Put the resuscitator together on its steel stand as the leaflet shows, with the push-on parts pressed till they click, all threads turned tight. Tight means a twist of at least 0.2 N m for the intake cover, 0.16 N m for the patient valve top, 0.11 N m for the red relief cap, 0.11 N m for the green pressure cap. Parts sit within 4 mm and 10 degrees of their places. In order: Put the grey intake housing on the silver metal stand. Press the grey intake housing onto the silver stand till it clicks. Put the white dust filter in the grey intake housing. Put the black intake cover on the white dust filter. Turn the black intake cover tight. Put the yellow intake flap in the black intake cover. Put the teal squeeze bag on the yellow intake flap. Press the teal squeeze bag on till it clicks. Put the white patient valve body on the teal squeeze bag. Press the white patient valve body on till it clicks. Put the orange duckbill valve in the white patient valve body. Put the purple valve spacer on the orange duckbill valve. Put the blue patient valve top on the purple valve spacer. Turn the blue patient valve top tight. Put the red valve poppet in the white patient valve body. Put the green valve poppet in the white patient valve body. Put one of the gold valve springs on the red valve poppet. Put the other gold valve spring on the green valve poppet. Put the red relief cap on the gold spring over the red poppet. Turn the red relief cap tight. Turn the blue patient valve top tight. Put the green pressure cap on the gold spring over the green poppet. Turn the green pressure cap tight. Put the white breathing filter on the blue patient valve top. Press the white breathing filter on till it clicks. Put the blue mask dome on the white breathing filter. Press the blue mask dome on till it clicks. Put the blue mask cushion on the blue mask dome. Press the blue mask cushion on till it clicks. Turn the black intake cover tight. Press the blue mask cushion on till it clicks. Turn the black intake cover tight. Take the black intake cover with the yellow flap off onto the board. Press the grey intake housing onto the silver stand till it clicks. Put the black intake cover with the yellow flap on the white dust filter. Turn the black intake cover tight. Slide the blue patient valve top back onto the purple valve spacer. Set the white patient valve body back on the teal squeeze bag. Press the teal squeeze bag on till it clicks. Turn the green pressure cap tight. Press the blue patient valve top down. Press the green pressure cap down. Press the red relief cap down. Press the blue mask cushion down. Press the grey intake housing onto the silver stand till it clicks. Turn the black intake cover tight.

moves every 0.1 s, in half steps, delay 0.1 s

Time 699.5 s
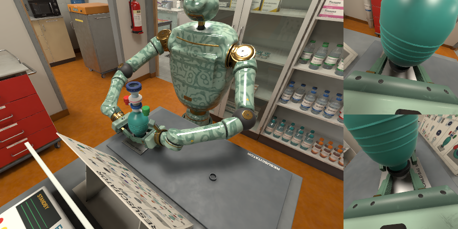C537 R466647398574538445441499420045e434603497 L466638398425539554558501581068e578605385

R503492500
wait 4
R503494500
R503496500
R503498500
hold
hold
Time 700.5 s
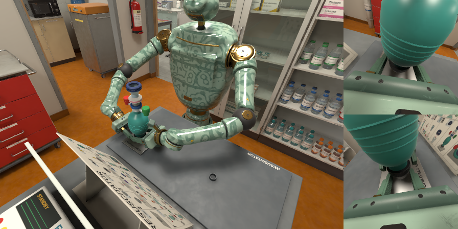C537 R466647398574538445441499420045e434603497 L466638398425539554558501581068e578605385

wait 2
R503498500499502499519
hold
R501500501500500500500
hold
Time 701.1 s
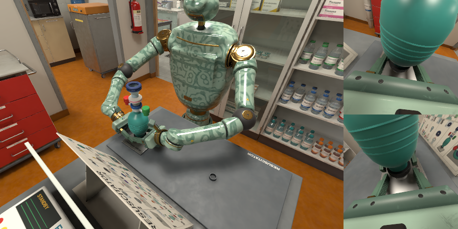C537 R467646398574538444440499420064e434604497 L466638398425539554558501581068e578605385

L500498500
hold
hold
hold
R490498507 L511498495
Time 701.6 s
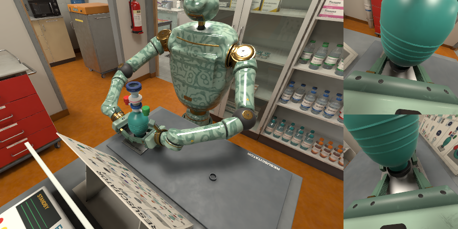C537 R466647398574538444440499420064e434604497 L466638398425539554558501581068e578605385

R481498515 L522498488
R468496525 L535496478
R461494531 L542494471
R452486537 L550488466
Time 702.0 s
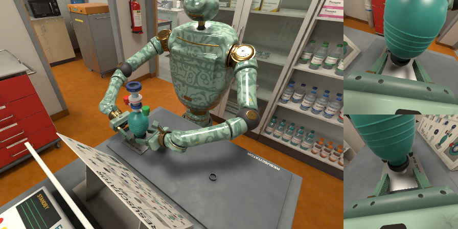C537 R460646403574538444440499420064e432603501 L472638394425539553558501581068e583604384

R445478541 L556478463
R444466542 L558464462
R449456540 L553456463
R458450534 L545448469
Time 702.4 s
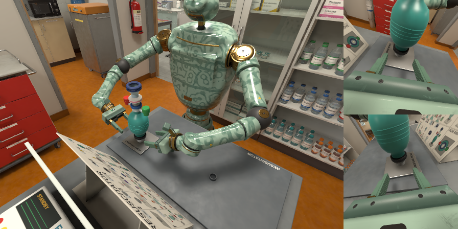C537 R449640411574538444440499420064e427599509 L484631385425539553558501581068e593600382

R467448526 L536446477
R478454518 L524454485e521486496
R486464511 L514466492
R494480505 L507482496
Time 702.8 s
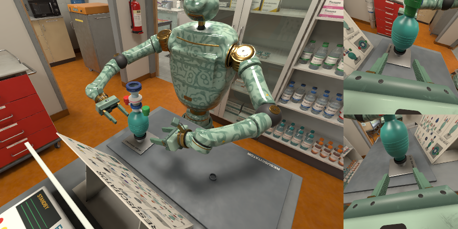C537 R444631415574538444440499420064e424594513 L490622382425539553558501581068e598596380

hold
hold
hold
hold
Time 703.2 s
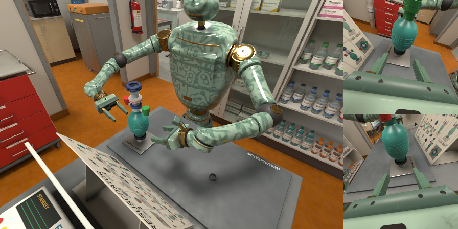C537 R444630415574538444440499420064e424593513 L490621381425539554558501581068e598596380

hold
hold
hold
hold
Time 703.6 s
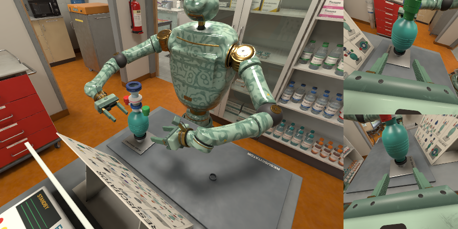C537 R444630415574538444440499420064e424593513 L490621381425539554558501581068e598596380

hold
hold
hold
hold
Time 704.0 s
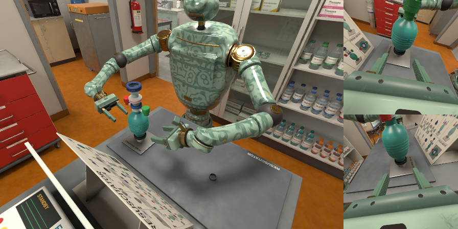C537 R444630415574538444440499420064e424593513 L490621381425539554558501581068e598596380

done
